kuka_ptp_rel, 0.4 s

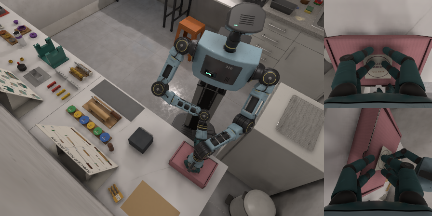R joints 41 15 -90 102 -6 -73 78, 434 72 110, 71 24 -67, 63 21 75, 12, tips 19 -14 131, 19 14 131, -19 14 131, -19 -14 131. L joints 38 3 -37 69 22 -93 112, 535 69 96, 10 -2 -100, -20 -98 0, 18, tips 19 17 131, 19 -17 131, -19 -16 130, -19 16 131. Torso joints 810. Base. Camera 953 -17 1253, -51 -17 -84, -42 91 7

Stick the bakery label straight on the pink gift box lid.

R: PTP_REL {A1 -0.09, A2 -0.07, A3 -0.92, A4 3.26, A5 -0.64, A6 -3.41, A7 0.55}
R: GRIP(12.4)
L: PTP_REL {A1 -0.39, A2 0.61, A3 0.41, A4 4.07, A5 0.05, A6 -3.17, A7 0.84}
L: GRIP(18.4)
L: SET_middle({middle_x 0.0, middle_y 2.4, middle_z -1.8})
L: SET_ring({ring_x 0.0, ring_y -2.5, ring_z -1.5})
